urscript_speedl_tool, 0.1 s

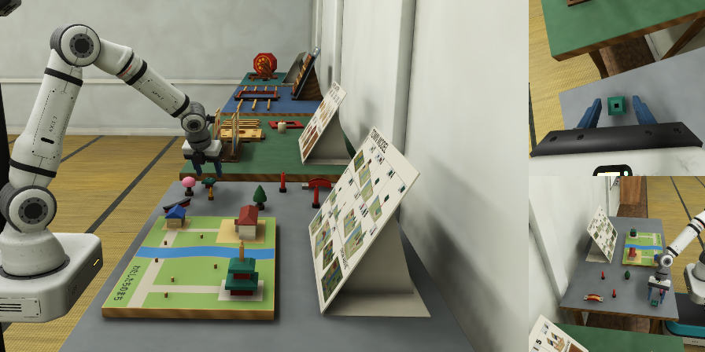R -171 445 1595, 13 86 49, 97 0 -26, 56. Base. Camera 495, 0 28 96, 100 0 0

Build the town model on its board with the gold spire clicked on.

speedl(in_tool([-0.040, -0.004, 0.073, 0.00, 0.00, 0.00]), a=5)
rq_move(125)
set_base([0.000, 0.000, 0.00])
